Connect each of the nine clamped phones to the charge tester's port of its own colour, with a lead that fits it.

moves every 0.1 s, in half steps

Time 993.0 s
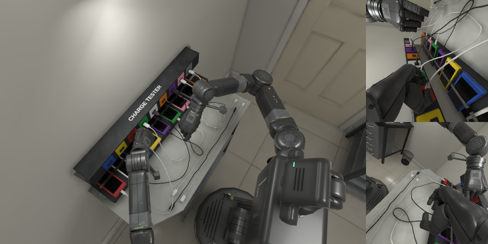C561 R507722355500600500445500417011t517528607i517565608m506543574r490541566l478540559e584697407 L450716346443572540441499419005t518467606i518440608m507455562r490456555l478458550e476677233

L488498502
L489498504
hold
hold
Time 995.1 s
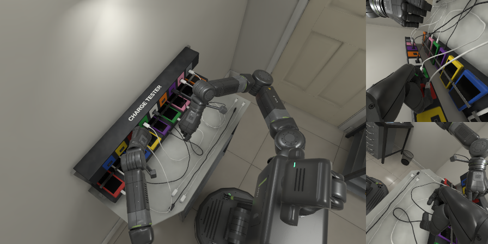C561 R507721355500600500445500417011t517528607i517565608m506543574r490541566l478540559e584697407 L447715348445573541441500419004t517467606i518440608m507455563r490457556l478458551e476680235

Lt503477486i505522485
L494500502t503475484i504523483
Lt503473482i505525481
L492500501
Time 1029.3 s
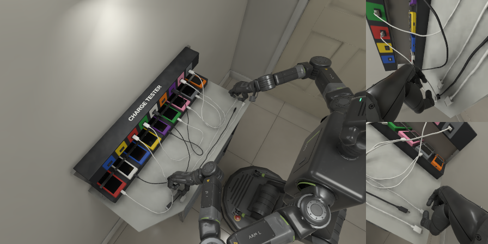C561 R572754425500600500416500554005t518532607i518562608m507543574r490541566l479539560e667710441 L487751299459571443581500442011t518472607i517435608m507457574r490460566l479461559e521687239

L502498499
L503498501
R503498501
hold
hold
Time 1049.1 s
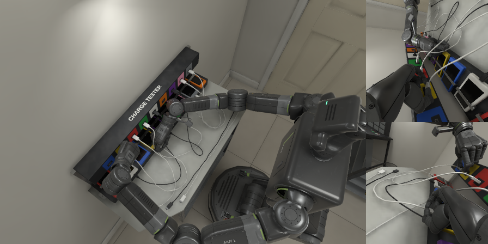C561 R472749348495596472437475426000t518540607i519553609m507545563r490543556l478542551e562717399 L436716333446572543438500422004t519466606i518440608m507454562r490457556l478459551e501700249

R488496513523502484500
R490496512521502487500 L489504510
R491498513505502497500e492482502 L488504508499502498500
R492498515492500506500
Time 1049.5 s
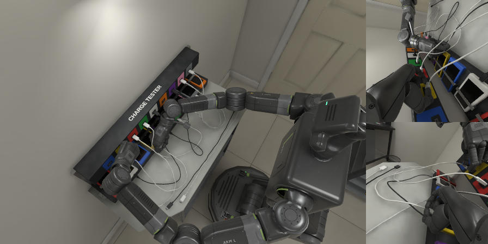C561 R472749348500598480436485425000t518540607i519553609m507545563r490543556l478542551e559712397 L436716333446573543437500422004t519466606i518440608m507454562r490457556l478459551e501700249

R493498517488500506500
hold
hold
hold
R489500514 L495504507t500483490i503517489
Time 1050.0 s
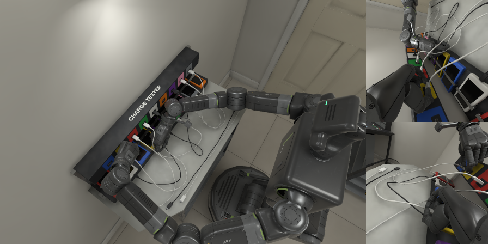C561 R472749349497597476437480425000t517540607i519553609m507545563r490543556l478542551e560714399 L436716333447573543437500422004t519466606i518440608m507454562r490457556l478459551e500700250

R488500515 L501502506t500497499i501504499e502496490
R486500516 L503504505t500501500i500499500
R489498514 Lt500502500i499498500
R488500517 Lt500502500i499497500
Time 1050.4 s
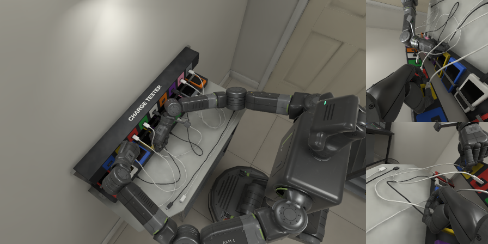C561 R471749349497597476437480425000t518540607i519553609m507545563r490543556l478542551e560714399 L437716333446573543437500422006t519467606i519439609m507454562r490457556l478459551e500699248

L501502502t500503501i499497500
L507504496500494500500t499505500i499496499m500501503r500501502l500501502
L513504491501490502500m500501506r500503504l501503503
L518504487502486504500t499502500r500502506l500502505
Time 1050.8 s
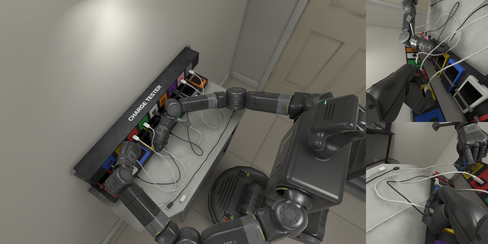C561 R471749349497597476437480425000t518540607i519553609m507545563r490543556l478542551e560714398 L438716332445572542440500420012t519472606i517435608m507455565r490458558l478460553e501700245

L519504488502488504500t499500500m500500506r500501505
L512504494m500500505r500500504l500500502
Lm500501505r500500503l501500502
hold
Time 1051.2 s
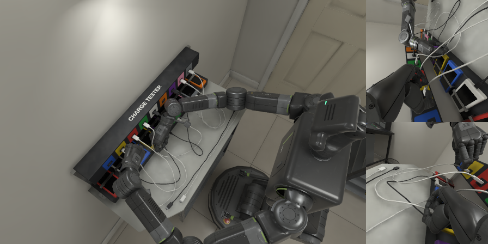C561 R471749349497597476437480425000t518540607i519553609m507545563r490543556l478542551e560714398 L441717330441571539444500417012t518472606i517434608m507456573r490459564l479461557e503701240

L497500504500500500500r500500502
L497500504l500500502
R491498513 Lt500495500i501505500m500500501
R494498510
R498498505500500500500 Li501505500
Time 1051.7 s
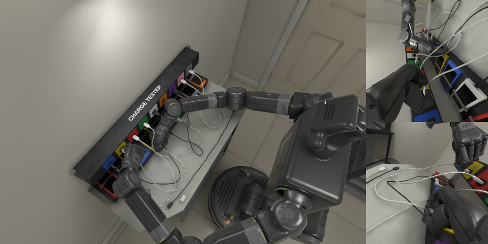C561 R471749349497597477437480425000t518540607i519553609m507545563r490543556l478542551e560714398 L440717330441571539444500417006t518468606i518438608m507457574r490459566l478461559e503701240

R501498502 Lt500498500i500505500
R503498501 Li500505500
L500498500t500499500
Lt500497500
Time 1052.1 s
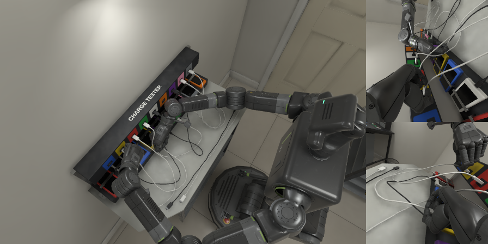C561 R471749349496597477437480425000t517540607i519553609m507545563r490543556l478542551e560714399 L440717330441571539444500417002t518467606i518443608m507457574r490459566l478461559e503701240

L501496502t500496500
L499496503t500499499i500502499
L496498506t501495496i502507496m500500498r500500498l501500499
L496498504t500501500i500501500m499500500r500500501l501500500
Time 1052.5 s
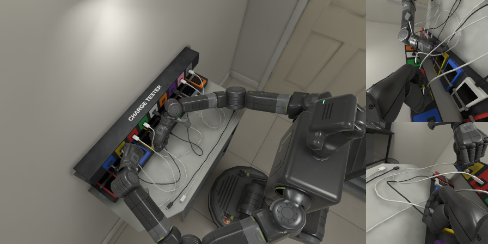C561 R471749349496597477437480425000t517540607i519553609m507545563r490543556l478542551e560714399 L439717331441571539444500417000t518463605i519446606m507457573r490459565l479461559e503701240

L496498506t501496498i501504498m500500499r500500499l500500499
L494496505t501493497i501506497m500500497r500500497l500500497
L492496506t500493497r500500497l501500497
L490494507t500494498i500505498m500500497r500500497l501499497
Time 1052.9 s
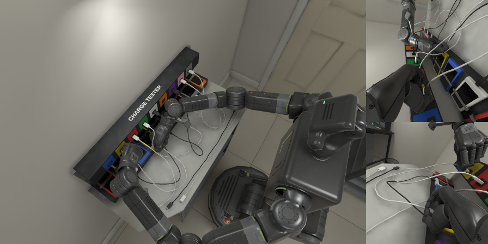C561 R471749349496597477437480425000t517540607i519553609m507545563r490543556l478542551e560714399 L439717331442571539444500417000t519463605i520446606m506457571r490460563l479461556e503701242

L488494508m500500497r500500497l501499498
L487494509t500495498m500500497l500500498
L486496507t500495498m500500497r500500497l500500498
L485494505m500500497r500499497l500500498
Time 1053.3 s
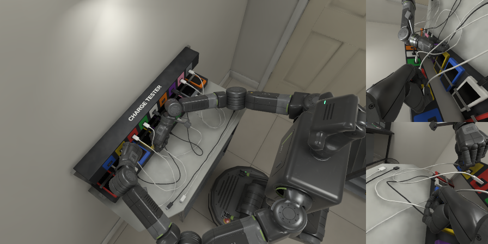C561 R471749349497597477437480425000t517540607i519553609m507545563r490543556l478542551e560714399 L438717332442571539444500417000t518462604i519445606m507457568r490460560l479461554e502701243

Lm500500497l500499498
Lt500494498i501507498m500500497r500499498
Lm500499498r500499498l500499499
Lt500493498m500499498l500499499
L487496505t500494498
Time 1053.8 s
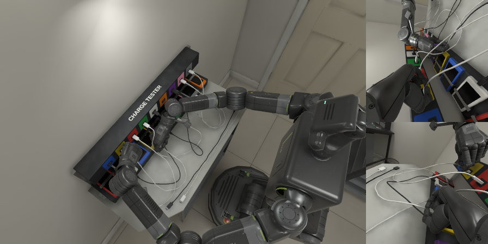C561 R471749349497597477437480425000t517540607i519553609m507545563r490543556l478542551e560714399 L438717332442571539443500418000t519462604i519445606m507456563r490458557l478459551e502701243

R502498499t503519487i504481484m500499503r500499502l500499501 L495498503t500497499i501503499m500500502r499500502l500500501
R504498498t501503495i501498494m499499506r500499504l500499503 L503498501500500500500t499504503i499496501m500501507r500501504l501502505
R505498497t501491500i499510498m500498508r500497507l501497506 L504498500t499509503i499490501m500502508r500502508
R506494499t500488500i498513499m500499508r500498508l501498507 L506496499t499510504i498489502m500501508l500501506
